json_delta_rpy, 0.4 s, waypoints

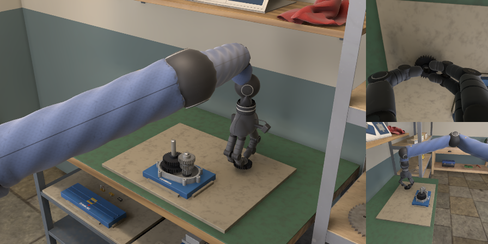R 887 -635 894, 0 0 -100, -95 30 0, 14, tips 0 -22 159, 15 14 160, -15 15 161. Base. Camera -302 -960 1659, 81 37 -45, 41 -91 -1

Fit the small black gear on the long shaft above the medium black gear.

{"arm": {"position": {"x": -70.7, "y": 100.9, "z": 93.1}, "rotation": {"roll": 0.1, "pitch": 0.1, "yaw": 0.5}, "grip": 0.00, "thumb": {"thumb_x": 0.0, "thumb_y": 13.5, "thumb_z": -7.8}, "index": {"index_x": 0.0, "index_y": -9.1, "index_z": -6.0}, "middle": {"middle_x": 0.0, "middle_y": -11.0, "middle_z": -6.0}}}
